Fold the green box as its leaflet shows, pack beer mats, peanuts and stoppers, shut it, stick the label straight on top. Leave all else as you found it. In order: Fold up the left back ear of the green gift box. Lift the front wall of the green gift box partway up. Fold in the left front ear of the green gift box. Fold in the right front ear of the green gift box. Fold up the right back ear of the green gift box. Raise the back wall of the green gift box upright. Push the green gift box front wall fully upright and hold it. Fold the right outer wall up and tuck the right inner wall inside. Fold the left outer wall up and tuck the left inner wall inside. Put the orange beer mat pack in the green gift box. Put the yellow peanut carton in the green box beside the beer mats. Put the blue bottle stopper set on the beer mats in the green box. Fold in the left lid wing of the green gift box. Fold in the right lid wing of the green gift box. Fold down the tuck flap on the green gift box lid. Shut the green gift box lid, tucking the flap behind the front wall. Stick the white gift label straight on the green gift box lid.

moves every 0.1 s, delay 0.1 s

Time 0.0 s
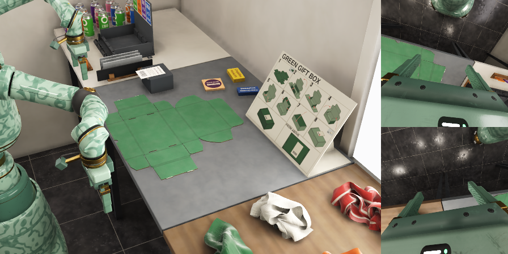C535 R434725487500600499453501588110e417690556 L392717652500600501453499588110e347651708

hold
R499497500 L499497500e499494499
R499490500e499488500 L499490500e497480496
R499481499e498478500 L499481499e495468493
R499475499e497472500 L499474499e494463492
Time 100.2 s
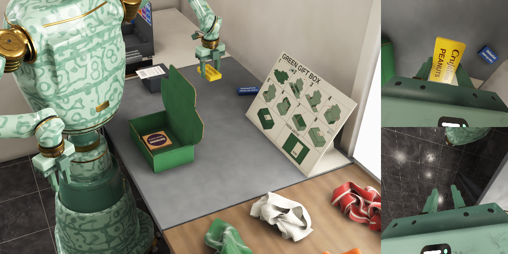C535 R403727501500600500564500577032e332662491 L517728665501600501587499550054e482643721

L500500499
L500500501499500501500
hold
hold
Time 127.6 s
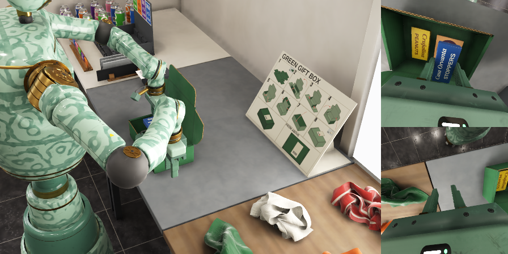C535 R483727515500600501455499590032e463662447 L468743603501600500458501591045e418676655

R504492512511485496500 L496542505
R504492512510485496500 L499538502
R504493512510485496500 L500528500
R504493512511485496500 L500517499
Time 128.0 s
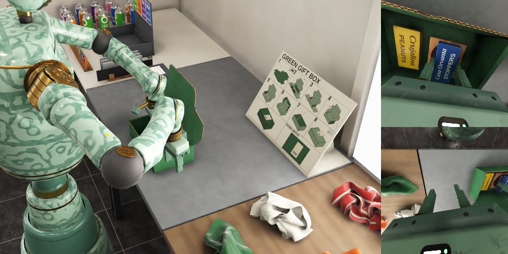C535 R485724520504599516437490577045e460660445 L466760605500600500458500591045e415684652

R504492512511486496500 L499507499
R504492511511486496500 L499502500500501500510
R504493512511485496500
R504493512511485496500 L500496500
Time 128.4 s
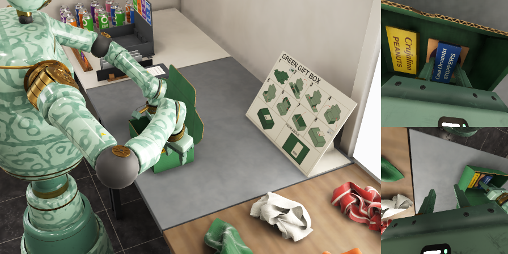C535 R487721525504595532422483560045e458657442 L466763605500600500459500591055e414687651

R504493512510485496500 L500477500
R504493512510486496500 L499457501
R504492512511486496500 L497448502
R504492512511485496500 L495450505500501500500
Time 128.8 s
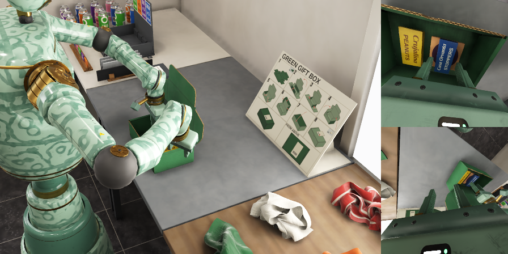C535 R489719530501590544411481541045e457657442 L467754605500600500459500591055e415682654

R504493511510485496500 L494463508499506496500
R503493512510485496500 L492478511497511492500
R503493512511485496500 L490487514496514490500
R504492512511486496500 L489490515497515490500
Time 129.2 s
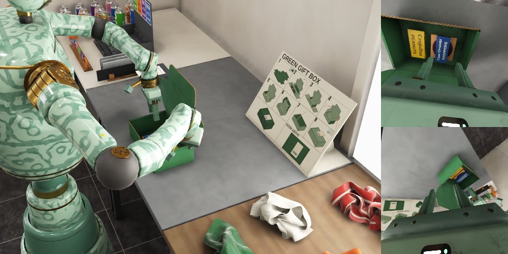C535 R491715536493581559403481515045e458658442 L464738608508600496469506595055e412674662

R504493512510486496500 L488492516497515490500
R504493512510485496500 L488493516496515490500
R504493512511485496500 L488493517496515489500
R504493512511485496500 L489492517496515489500
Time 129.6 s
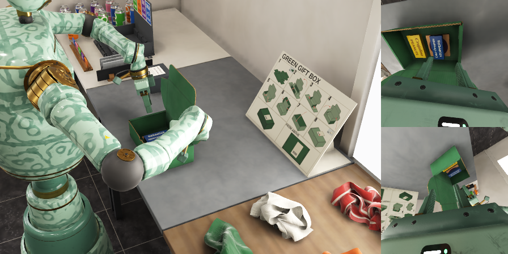C535 R493712541484572568401486491045e460661445 L459734615521597488492514599055e399676673

R503493512510486496500 L490492517496515490500
R504493512510486496500 L490493517496515490500
R504493512510485496500 L491493517496515490500
R503493511510486496500e510510514 L492492518496515489497
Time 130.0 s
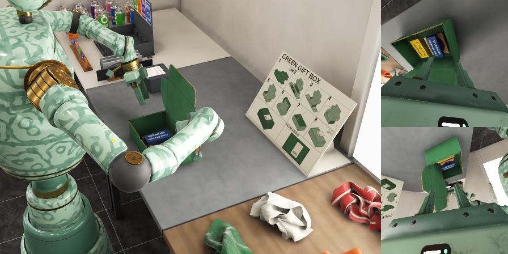C535 R494710546472562573405494468045e464667449 L455731622532592476517519597055e384676681

R502495507506492497500 L493492518496515489500
R501498502502497499500 L493493518497515489497
L494492518497515489500
L495493519496515490497
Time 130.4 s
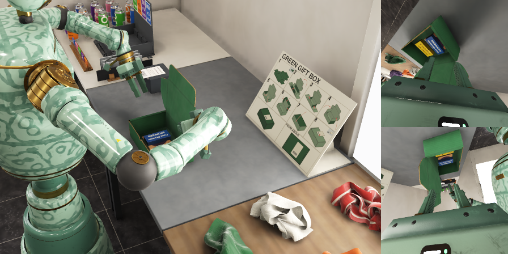C535 R495708548466557574409500458045e467670453 L452728630539585464540520589049e370674686

R499500500 L497493520496515490500
L497493520496515489500
L498493520497515489500
L498493520497516489500
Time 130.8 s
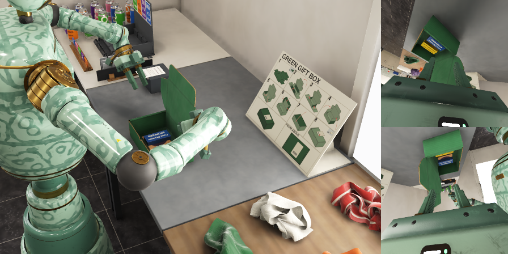C535 R495708548466557574409500458045e467670453 L450725638541576450561518577046e360671687

L499492520497516489500
L499493521497515489500
L498493520496515489500
L498493520496515489500
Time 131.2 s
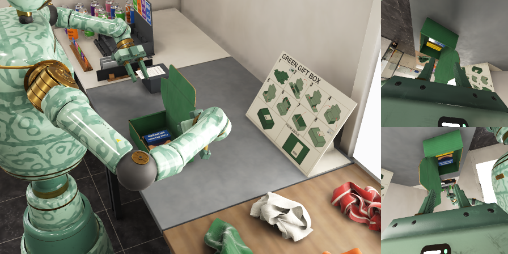C535 R495708548466557574409500458045e467670453 L450722647540567437579510561046e357672687

L499493520496515490500
L499493519497514490500
L499495511498509493500
hold
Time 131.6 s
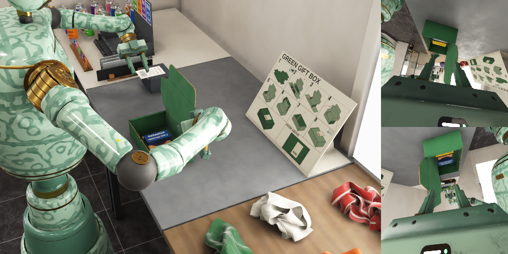C535 R495708548466557574409500458045e467670453 L449719655535558426590500543046e359674687

hold
hold
L500500500
hold
R505500509500500500495 L509501502500500500505
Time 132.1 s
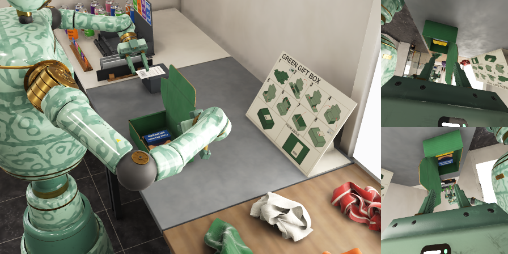C535 R495708548466557574409500458045e467670453 L449719655534557425591500542046e359675686

R516499524 L526504505
R524500537 L539506508
R525501542 L544507510
R516504539500500499500 L542507507
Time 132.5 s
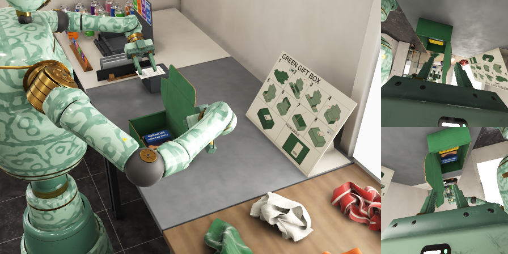C535 R499708554466557575409500458040e472674462 L456720657534557425591500541051e369678684

R503510534 L539506501501499500500
R494516530 L533506493
R489519527500500500500 L524506486
R487520527 L517506480
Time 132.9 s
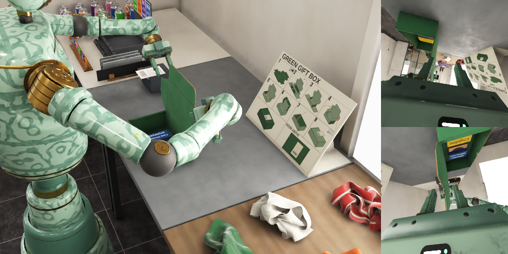C535 R504712572465557574409500458040e477679476 L474724658534557425591501541051e387680678

R487520526 L513506478
R488516519500501499460 L507505478
R490508507e499502501 L497503481e492502503
R492501500500500500500 L485502481
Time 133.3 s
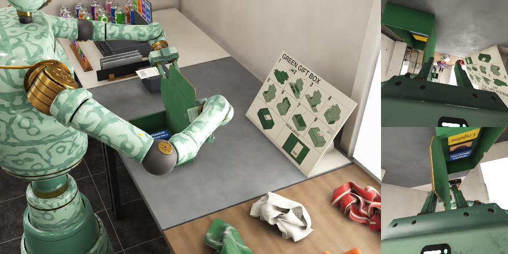C535 R499721582465557574409500458022e477684483 L480727649534557426591500542051e392682675

L475500479
L475500473
L481499466
R501499500 L492499462
